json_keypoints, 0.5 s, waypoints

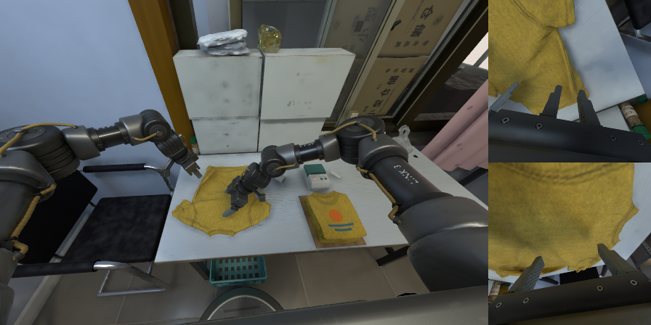R 493 31 50, 5 57 -82, -100 9 0, 100. L 618 155 106, 18 -21 -96, 81 58 2, 30. Base. Camera 131 -8 649, 70 -7 -71, -9 -100 0
{"right": {"points": [487.0, -37.5, 148.6, 552.8, 25.8, 50.3, 433.3, 36.0, 50.1]}, "left": {"points": [596.5, 180.4, 221.5, 638.4, 169.2, 106.9, 598.0, 140.3, 105.7]}, "base": [0.0, 0.0, 0.000]}

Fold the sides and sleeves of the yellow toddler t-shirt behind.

{"right": {"points": [487.9, 7.7, 149.1, 547.3, 76.9, 50.7, 427.3, 75.6, 50.5]}, "left": {"points": [577.4, 234.8, 221.6, 619.4, 227.8, 106.7, 581.9, 195.0, 105.8]}, "base": [0.0, 0.0, -0.077]}
